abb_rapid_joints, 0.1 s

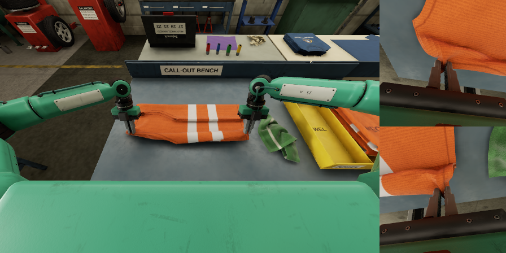R joints 92 54 -108 111 -74 88 -125, 442 -271 891, -43 1 -90, -1 -100 -1, 8. L joints 75 55 -89 108 99 -97 53, 453 285 871, -44 0 -90, 0 -100 0, 8. Torso joints 620. Base. Head 0 56. Camera 126 0 1399, 56 0 -83, 0 -100 0
T_ROB_R: MoveAbsJ [92.0,54.2,-107.9,111.3,-73.6,88.1,-125.4], vmax, fine, tool0;
T_ROB_R: g_MoveTo 7.9;
T_ROB_L: MoveAbsJ [75.3,55.1,-89.3,107.8,98.8,-97.3,53.1], vmax, fine, tool0;
T_ROB_L: g_MoveTo 8.3;
Set_torso [619.9];
Set_base [0.0,0.0,0.0];
Set_head [0.1,56.0];

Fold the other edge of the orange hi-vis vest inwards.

T_ROB_R: MoveAbsJ [91.7,51.2,-107.1,105.1,-69.3,92.2,-128.6], vmax, fine, tool0;
T_ROB_R: g_MoveTo 6.4;
T_ROB_L: MoveAbsJ [75.8,52.8,-89.3,103.5,101.9,-100.7,51.7], vmax, fine, tool0;
T_ROB_L: g_MoveTo 6.5;
